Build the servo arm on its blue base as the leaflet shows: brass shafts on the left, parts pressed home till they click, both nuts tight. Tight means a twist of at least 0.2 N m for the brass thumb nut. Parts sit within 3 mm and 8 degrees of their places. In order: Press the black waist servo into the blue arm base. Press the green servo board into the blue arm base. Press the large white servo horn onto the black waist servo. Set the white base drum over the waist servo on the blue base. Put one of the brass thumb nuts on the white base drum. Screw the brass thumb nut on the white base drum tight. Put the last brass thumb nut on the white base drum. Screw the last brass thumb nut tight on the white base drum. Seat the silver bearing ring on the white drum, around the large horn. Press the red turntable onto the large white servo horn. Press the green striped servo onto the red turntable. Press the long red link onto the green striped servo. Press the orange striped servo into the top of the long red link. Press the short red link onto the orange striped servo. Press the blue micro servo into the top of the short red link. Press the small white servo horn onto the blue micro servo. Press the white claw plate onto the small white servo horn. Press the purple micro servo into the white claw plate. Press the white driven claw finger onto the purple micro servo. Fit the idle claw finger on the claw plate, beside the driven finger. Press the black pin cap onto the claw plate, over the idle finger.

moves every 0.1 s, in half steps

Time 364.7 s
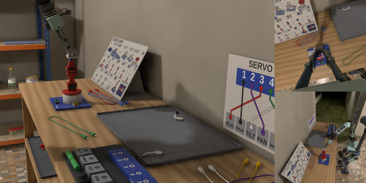C515 R416560688539591515537499407029e367487592

R498484504
R498484504
hold
hold
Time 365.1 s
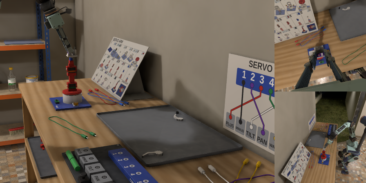C515 R416559688539591515537499407030e368487593

hold
hold
R499500498500500500500
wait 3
R500500500
hold
hold
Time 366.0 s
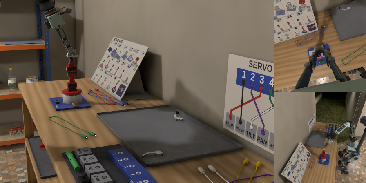C515 R416559688539591515537499407030e368487593

hold
R499500498500500500510
hold
R500500500
hold
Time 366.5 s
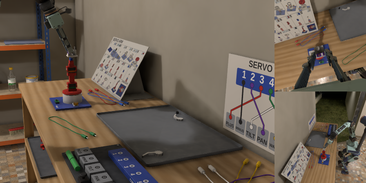C515 R416559688539591515537499407040e368487593

R500494500
R500470500502500499500
R505450492
R523454466501504502500
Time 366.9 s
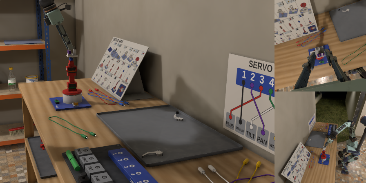C515 R416553687539591516537500407040e367486592

R547472437499514503500
R565492413499532506500
R571512400498550508500
R572526397498560508500
